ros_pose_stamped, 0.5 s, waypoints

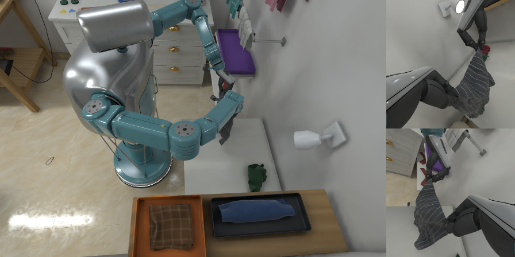R 545 10 285, -4 -7 -100, 55 83 -8, 0, tips 18 42 124, 19 52 126, 5 41 122. L 499 173 251, 1 -26 -96, -97 22 -6, 0, tips 15 -38 125, 22 -48 125, 4 -46 125. Base. Camera 389 -573 1079, -2 51 -86, 98 16 8
right_pose: {position: {x: 0.5451, y: 0.0096, z: 0.2853}, orientation: {x: -0.288, y: -0.957, z: 0.041, w: 0.007}}
right_gripper: {position: 0.0000}
right_thumb: {thumb_x: 0.0177, thumb_y: 0.0423, thumb_z: 0.1240}
right_index: {index_x: 0.0192, index_y: 0.0525, index_z: 0.1261}
right_middle: {middle_x: 0.0047, middle_y: 0.0405, middle_z: 0.1222}
left_pose: {position: {x: 0.4985, y: 0.1735, z: 0.2513}, orientation: {x: 0.617, y: -0.776, z: 0.105, w: 0.081}}
left_gripper: {position: 0.0000}
left_thumb: {thumb_x: 0.0145, thumb_y: -0.0385, thumb_z: 0.1250}
left_index: {index_x: 0.0224, index_y: -0.0482, index_z: 0.1249}
left_middle: {middle_x: 0.0042, middle_y: -0.0457, middle_z: 0.1253}
base: {forward: 0.0000, left: 0.0000, turn_left: 0.000}

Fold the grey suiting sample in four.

right_pose: {position: {x: 0.5526, y: 0.0079, z: 0.2762}, orientation: {x: -0.443, y: -0.896, z: -0.005, w: 0.013}}
right_thumb: {thumb_x: 0.0170, thumb_y: 0.0581, thumb_z: 0.1174}
right_index: {index_x: 0.0199, index_y: 0.0375, index_z: 0.1201}
right_middle: {middle_x: 0.0044, middle_y: 0.0421, middle_z: 0.1226}
left_pose: {position: {x: 0.5069, y: 0.1848, z: 0.2597}, orientation: {x: 0.692, y: -0.714, z: 0.093, w: 0.049}}
left_thumb: {thumb_x: 0.0174, thumb_y: -0.0591, thumb_z: 0.1173}
left_index: {index_x: 0.0197, index_y: -0.0367, index_z: 0.1205}
left_middle: {middle_x: 0.0048, middle_y: -0.0402, middle_z: 0.1224}
base: {forward: -0.0001, left: 0.0001, turn_left: 0.001}
